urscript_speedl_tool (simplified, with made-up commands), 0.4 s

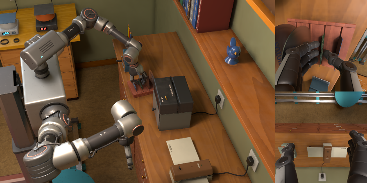R -55 1180 883, 0 100 0, -29 0 96, 126, tips 0 -75 145, 23 74 147, 0 74 147, -23 74 147. L 8 1516 1684, 23 97 8, -92 24 -31, 10, tips 0 15 145, 23 -13 147, 0 -13 147, -23 -13 147. Base. Camera 1582, 0 69 72, 100 0 0

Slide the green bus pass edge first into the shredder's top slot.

right: speedl(in_tool([0.000, 0.000, 0.000, 0.00, 0.00, 0.00]), a=5)
right: rq_move(0)
right: set_thumb([0.000, 0.000, 0.000])
right: set_index([0.000, 0.000, 0.000])
right: set_middle([0.000, 0.000, 0.000])
right: set_ring([0.000, 0.000, 0.000])
left: speedl(in_tool([0.000, 0.000, 0.000, 0.00, 0.00, 0.00]), a=5)
left: rq_move(254)
left: set_thumb([0.000, -0.011, 0.000])
left: set_index([0.000, 0.013, 0.001])
left: set_middle([0.000, 0.013, 0.001])
left: set_ring([0.000, 0.017, -0.001])
set_base([0.000, 0.000, 0.000])
